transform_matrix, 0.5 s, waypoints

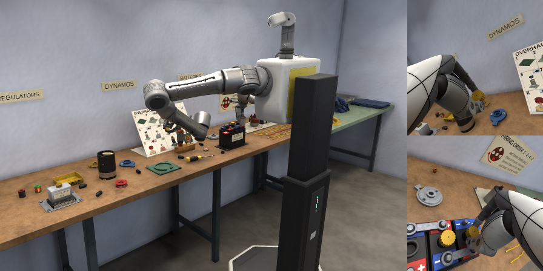R 596 -307 965, 1 1 -100, 76 -66 0, 9, tips 16 33 133, 16 69 135, 7 48 68, -11 47 60. L 540 326 1042, 66 12 -74, -63 -45 -63, 8, tips 16 -34 134, 16 -69 135, 7 -49 68, -11 -47 60. Base. Camera -812 1321 1538, 70 -65 -30, -68 -73 1
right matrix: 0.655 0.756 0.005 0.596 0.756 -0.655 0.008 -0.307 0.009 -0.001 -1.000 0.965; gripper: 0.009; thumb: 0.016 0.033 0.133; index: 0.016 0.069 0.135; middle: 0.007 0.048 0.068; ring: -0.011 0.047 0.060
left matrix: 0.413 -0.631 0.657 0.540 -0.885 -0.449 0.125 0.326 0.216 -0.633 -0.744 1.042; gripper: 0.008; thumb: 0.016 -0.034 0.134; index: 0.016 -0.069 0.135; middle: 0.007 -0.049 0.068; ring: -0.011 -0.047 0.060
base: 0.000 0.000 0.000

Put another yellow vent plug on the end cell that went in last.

right matrix: 0.182 0.983 -0.001 0.594 0.983 -0.182 0.002 -0.307 0.002 -0.001 -1.000 0.967; gripper: 0.012; thumb: 0.015 0.030 0.134; index: 0.017 0.070 0.135
left matrix: 0.412 -0.631 0.657 0.539 -0.885 -0.449 0.125 0.326 0.216 -0.633 -0.744 1.042; gripper: 0.000; thumb: 0.021 -0.053 0.128; index: 0.020 -0.048 0.128; middle: 0.007 -0.048 0.068; ring: -0.011 -0.046 0.061
base: 0.000 0.000 -0.001
